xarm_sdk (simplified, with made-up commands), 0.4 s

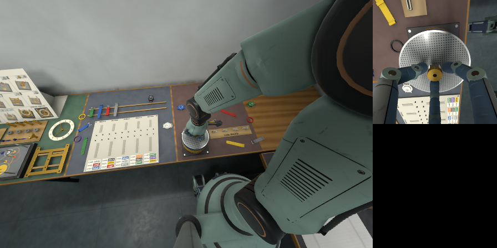R 267 131 933, 0 0 -100, -82 57 0, 30, tips 0 -23 146, 20 12 146, -20 11 146. Base. Head -6 63. Camera 35 203 1510, 45 -5 -89, -11 -99 0
arm.set_servo_cartesian([266.8, 131.1, 932.9, -179.8, 0.2, -124.6])
arm.set_gripper_position(177)
arm.move_thumb(0.0, -22.8, 146.1)
arm.move_index(19.9, 11.6, 146.4)
arm.move_middle(-19.8, 11.0, 146.1)
base.move(0.0, 0.0, 0.0)
head.move(-6.0, 62.8)

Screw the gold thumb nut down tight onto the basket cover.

arm.set_servo_cartesian([267.0, 131.0, 932.7, -179.3, 0.2, -74.6])
arm.set_gripper_position(127)
arm.move_thumb(0.0, -18.8, 146.1)
arm.move_index(15.9, 9.6, 146.4)
arm.move_middle(-15.8, 9.0, 146.1)
base.move(0.2, 0.0, 0.0)
